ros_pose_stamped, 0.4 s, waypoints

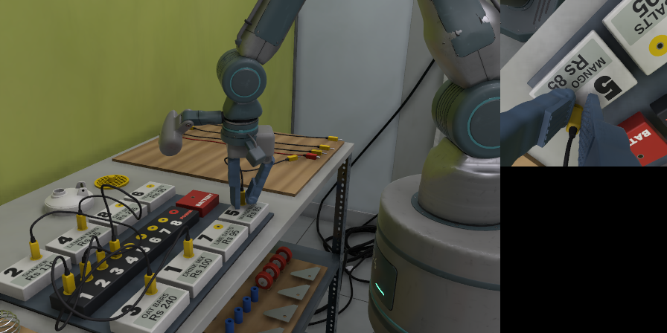R 431 -51 904, 2 -15 -99, 99 13 0, 10. Base. Camera 395 750 1283, 2 -93 -36, -100 -2 0
pose: {position: {x: 0.4314, y: -0.0512, z: 0.9035}, orientation: {x: 0.656, y: 0.751, z: -0.048, w: 0.056}}
gripper: {position: 0.0104}
base: {forward: 0.0000, left: 0.0000, turn_left: 0.000}

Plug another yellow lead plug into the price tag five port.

pose: {position: {x: 0.4319, y: -0.0512, z: 0.9031}, orientation: {x: 0.656, y: 0.751, z: -0.052, w: 0.057}}
gripper: {position: 0.0255}
base: {forward: 0.0001, left: 0.0001, turn_left: 0.000}
